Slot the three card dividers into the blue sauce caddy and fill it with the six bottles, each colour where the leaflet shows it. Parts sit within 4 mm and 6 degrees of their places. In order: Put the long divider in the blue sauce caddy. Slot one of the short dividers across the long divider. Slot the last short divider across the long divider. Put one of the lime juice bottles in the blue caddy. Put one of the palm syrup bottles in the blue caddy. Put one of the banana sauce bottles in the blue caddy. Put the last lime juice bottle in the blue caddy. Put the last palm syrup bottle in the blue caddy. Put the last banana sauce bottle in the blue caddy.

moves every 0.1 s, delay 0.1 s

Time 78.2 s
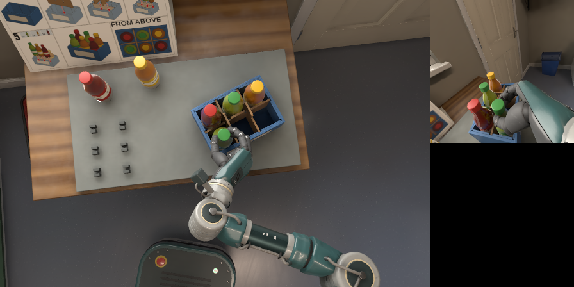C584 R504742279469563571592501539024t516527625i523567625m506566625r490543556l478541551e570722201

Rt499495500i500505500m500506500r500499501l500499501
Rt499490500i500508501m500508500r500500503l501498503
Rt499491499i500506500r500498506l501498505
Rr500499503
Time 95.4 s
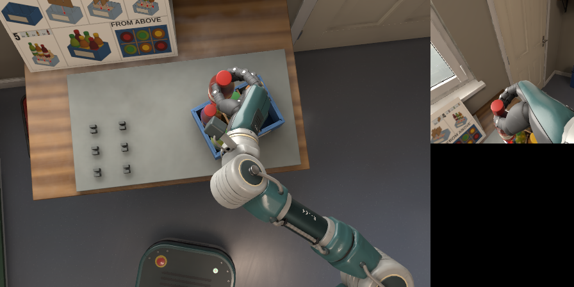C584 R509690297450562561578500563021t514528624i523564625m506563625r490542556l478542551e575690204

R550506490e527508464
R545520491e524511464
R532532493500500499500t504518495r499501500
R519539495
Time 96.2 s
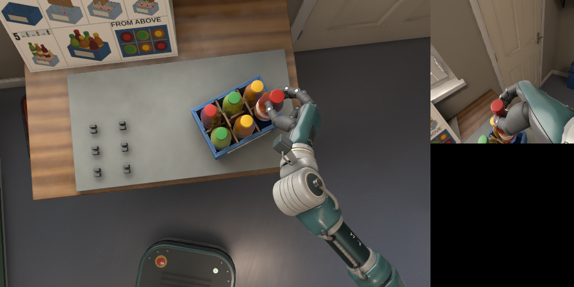C584 R531712294450563560577500564021t515528624i523564625m506563625r489543556l478542551e587700186

R499505498
hold
hold
hold
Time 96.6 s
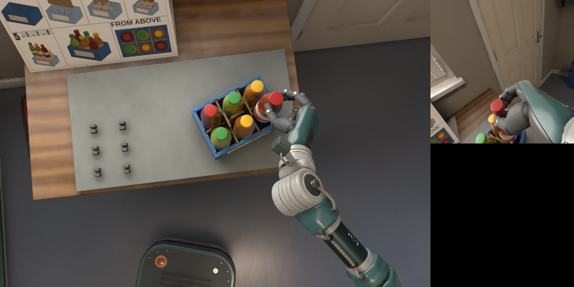C584 R531713294450563560577500564021t515528624i523564625m506563625r489543556l478542551e587701185

hold
hold
hold
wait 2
R498498499
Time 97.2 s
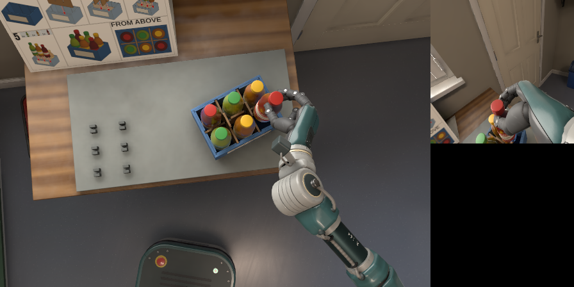C584 R531713294450563560577500564021t515528624i523564625m506563625r489543556l478542551e587701185

R497498499
hold
hold
R499498499
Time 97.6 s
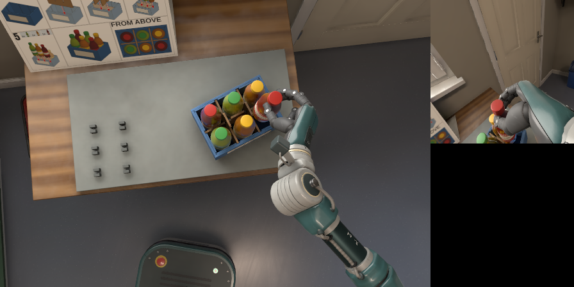C584 R530713294450563560577500564021t515528624i523564625m506563625r489543556l478542551e586701186

R500499499i499489496m500493497
R503504498
R506510496
R505515496e503503492
R501518497e502505494
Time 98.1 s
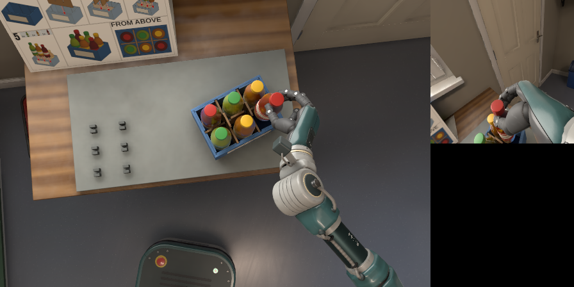C584 R532716294450563560577500564020t515527624i523563625m507563625r489543556l478542551e587702183

R499518498e500504498
R498516499
R499508499
hold
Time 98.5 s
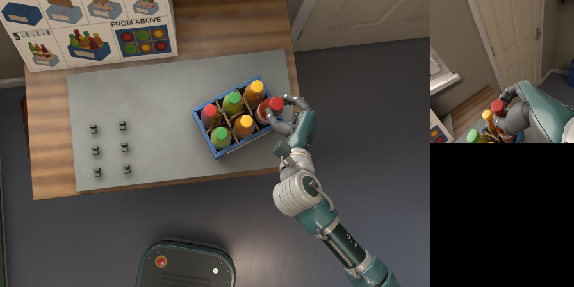C584 R533724294450563560577500564020t515527624i523563625m507563625r489543556l478542551e588704183

hold
hold
hold
R499508499
R499518498
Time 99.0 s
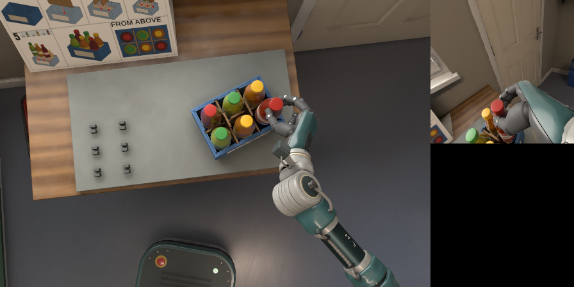C584 R533724294450562560577500564020t515527624i523563625m507563625r489543556l478542551e588704182

R499528497
R499529497500500499500
R499526497
R499520498
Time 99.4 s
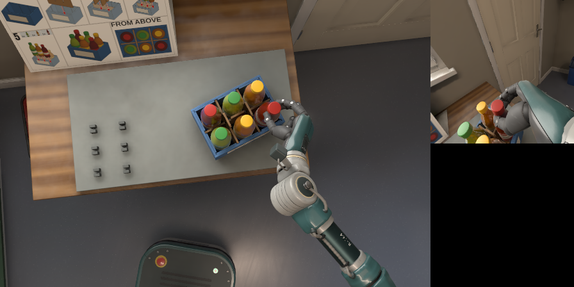C584 R533736293450563560577500564020t515527624i523563625m507563625r489543556l478542551e587709181

R499514498
R499510499t503514497i499492498m499495499
Rt501505499i500497499m500498499
Rt500499500i500501500m500501500
